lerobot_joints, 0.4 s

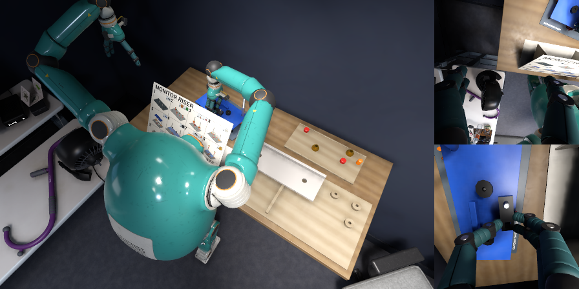R joints 110 21 -89 70 -76 80 80, 480 69 927, -5 -1 -100, -98 17 5, 15, tips 0 -15 145, 12 17 146, -12 18 146. L joints 148 104 -102 104 -61 115 -58, 332 410 1216, -1 -1 -100, 0 -100 1, 126, tips 0 75 145, 12 -74 147, -12 -74 147. Torso joints 466. Base. Camera -220 -358 1876, 46 28 -84, 48 -88 -3
{"right_j1.pos": 109.5, "right_j2.pos": 20.9, "right_j3.pos": -88.6, "right_j4.pos": 70.2, "right_j5.pos": -75.6, "right_j6.pos": 79.8, "right_j7.pos": 79.7, "right_grip.pos": 12, "right_thumb_x.pos": 0.0, "right_thumb_y.pos": -15.1, "right_thumb_z.pos": 144.7, "right_index_x.pos": 11.5, "right_index_y.pos": 17.3, "right_index_z.pos": 145.9, "right_middle_x.pos": -11.5, "right_middle_y.pos": 17.6, "right_middle_z.pos": 146.2, "left_j1.pos": 148.4, "left_j2.pos": 104.3, "left_j3.pos": -102.0, "left_j4.pos": 103.7, "left_j5.pos": -60.9, "left_j6.pos": 114.9, "left_j7.pos": -58.2, "left_grip.pos": 100, "left_thumb_x.pos": 0.0, "left_thumb_y.pos": 75.1, "left_thumb_z.pos": 145.4, "left_index_x.pos": 11.5, "left_index_y.pos": -74.0, "left_index_z.pos": 146.6, "left_middle_x.pos": -11.5, "left_middle_y.pos": -74.0, "left_middle_z.pos": 146.6, "t1.pos": 465.5, "forward.pos": 0.0, "left.pos": 0.0, "turn_left.pos": 0.0}

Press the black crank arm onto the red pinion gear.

{"right_j1.pos": 109.1, "right_j2.pos": 20.8, "right_j3.pos": -88.9, "right_j4.pos": 70.2, "right_j5.pos": -76.0, "right_j6.pos": 79.3, "right_j7.pos": 79.6, "right_grip.pos": 1, "right_thumb_x.pos": 0.0, "right_thumb_y.pos": 12.2, "right_thumb_z.pos": 130.5, "right_index_x.pos": 11.5, "right_index_y.pos": -7.4, "right_index_z.pos": 134.1, "right_middle_x.pos": -11.5, "right_middle_y.pos": -7.1, "right_middle_z.pos": 135.2, "left_j1.pos": 148.4, "left_j2.pos": 104.3, "left_j3.pos": -102.0, "left_j4.pos": 103.7, "left_j5.pos": -60.9, "left_j6.pos": 114.9, "left_j7.pos": -58.2, "left_grip.pos": 100, "left_thumb_x.pos": 0.0, "left_thumb_y.pos": 75.1, "left_thumb_z.pos": 145.4, "left_index_x.pos": 11.5, "left_index_y.pos": -74.0, "left_index_z.pos": 146.6, "left_middle_x.pos": -11.5, "left_middle_y.pos": -74.0, "left_middle_z.pos": 146.6, "t1.pos": 465.6, "forward.pos": 0.0, "left.pos": 0.0, "turn_left.pos": 0.0}
